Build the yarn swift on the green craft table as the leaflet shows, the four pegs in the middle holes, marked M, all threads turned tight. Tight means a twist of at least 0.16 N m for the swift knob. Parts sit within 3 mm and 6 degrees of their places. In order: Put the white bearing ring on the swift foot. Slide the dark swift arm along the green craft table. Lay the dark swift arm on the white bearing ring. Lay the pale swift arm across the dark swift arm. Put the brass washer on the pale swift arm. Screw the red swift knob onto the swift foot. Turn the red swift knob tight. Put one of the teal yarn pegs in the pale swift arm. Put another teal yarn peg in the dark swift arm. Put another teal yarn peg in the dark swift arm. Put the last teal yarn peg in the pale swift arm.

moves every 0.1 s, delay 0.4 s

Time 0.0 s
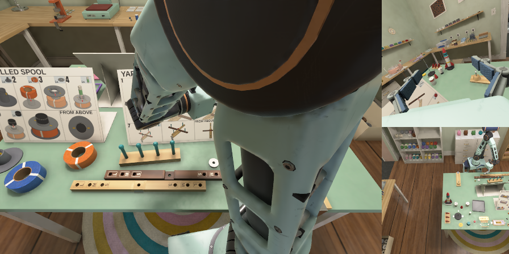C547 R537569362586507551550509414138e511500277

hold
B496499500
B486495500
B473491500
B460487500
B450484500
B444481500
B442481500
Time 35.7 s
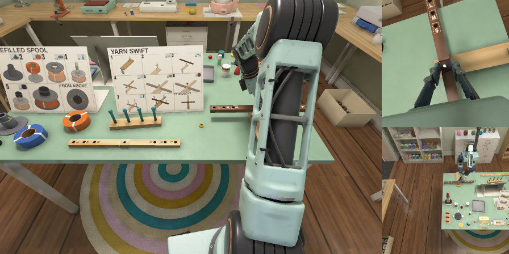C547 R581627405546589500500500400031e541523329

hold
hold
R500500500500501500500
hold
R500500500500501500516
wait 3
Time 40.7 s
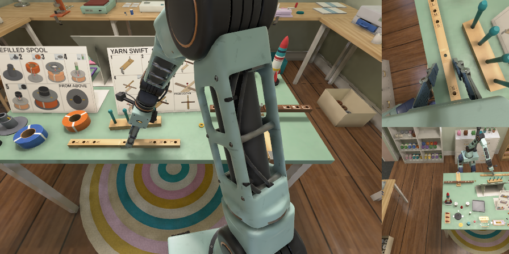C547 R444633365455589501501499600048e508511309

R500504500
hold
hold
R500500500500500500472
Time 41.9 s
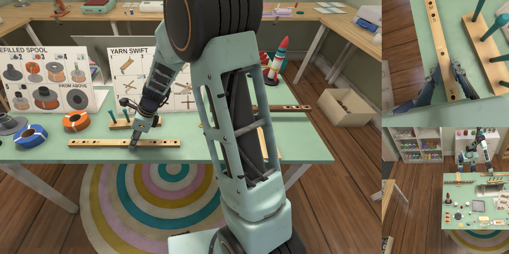C547 R444639366455589500502500600032e507514314

Re493499496
Re486500492
Re484500491
Re483501491
Re483501491
R500497500e487500490
R500491500e496497491
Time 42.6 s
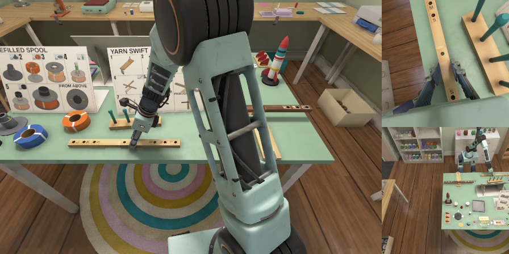C547 R444639366455589500502500600032e504514312

R500480500e503492488
R501468500
R504460500501500500500
R509455499501502500500
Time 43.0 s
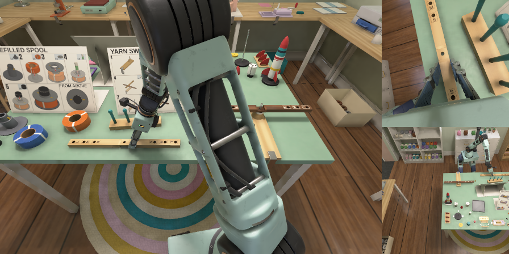C547 R444639366455589500502501600032e498515308

R518453497500505500500
R529453495499508500500
R537454494499510501500
R543457494500512500500
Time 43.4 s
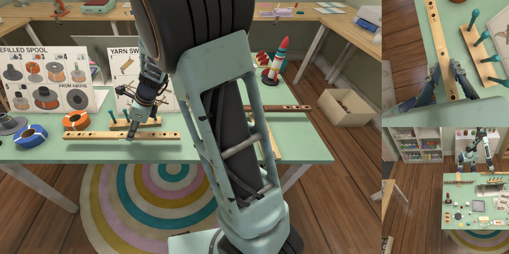C547 R445624366455589502502499600032e501510301

R547462494500513500500
R550466494500515500500
R553472495499517500500
R555478497499518499500
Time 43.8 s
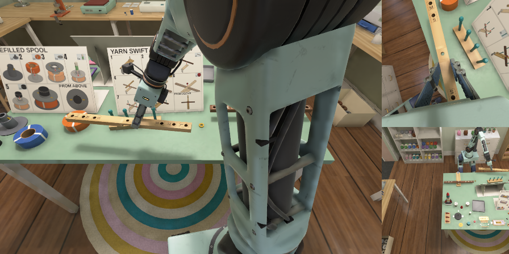C547 R458605364455589507516500599032e513502288

R558483500499519499500
R560487502500520500500e526503472
R559491505500521500500e520503477
R561493509500522500500e512503482
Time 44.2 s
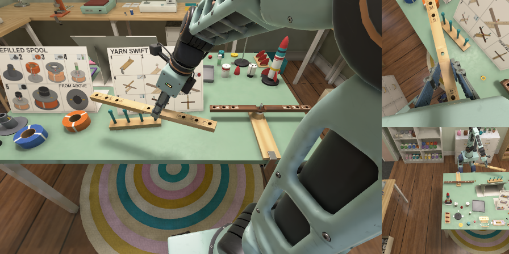C547 R480591361458589518538500592032e530498272

R561495514500523499500e504501489
R559496517500522499500e498500496
R558496521500522499500e494499504
R557498523500521499500
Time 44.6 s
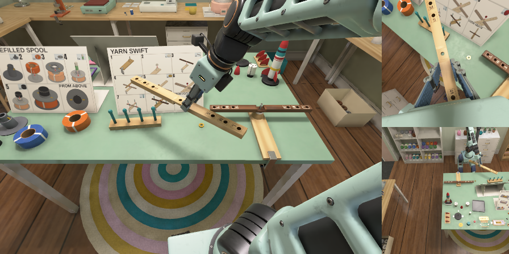C547 R505586362465589529564500577032e541498260

R555502525500520499500
R554506526500519500500
R553512527501518500500
R551517527501516499500
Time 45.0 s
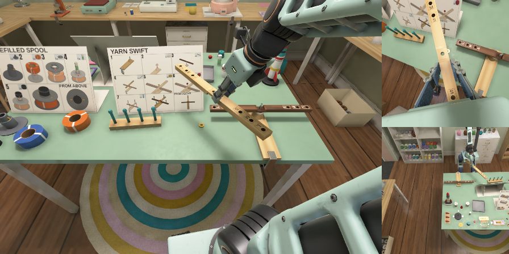C547 R530584369476589538585501552032e541498257

R549523526501515499500
R547529526500514499500
R544535524501514499500
R541540523501512499500
